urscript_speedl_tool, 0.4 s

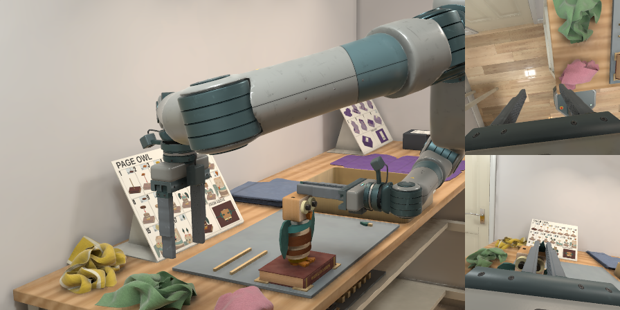R 166 452 1752, -85 0 53, 53 -1 85, 18. L -105 451 1342, 1 100 0, 52 0 85, 88. Base. Camera 680, -1 20 98, 100 3 0

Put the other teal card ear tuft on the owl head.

speedl(in_tool([0.000, 0.000, -0.007, 0.00, -0.01, -0.02]), a=5) # right
rq_move(193) # right
speedl(in_tool([0.000, 0.000, 0.000, 0.00, 0.00, 0.00]), a=5) # left
rq_move(80) # left
set_base([0.000, 0.000, 0.000])
